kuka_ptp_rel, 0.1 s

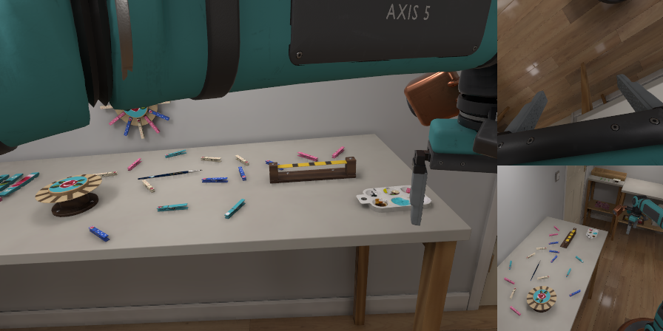R joints 40 2 93 0 85 -40, 536 -403 142, 0 0 -100, 0 100 0, 110. Camera 130 -291 386, 84 36 -40, 36 -93 -9

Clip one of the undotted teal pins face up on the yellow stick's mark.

PTP_REL {A1 0.00, A2 0.08, A3 -0.05, A4 0.03, A5 0.04, A6 0.02}
GRIP(70.0)
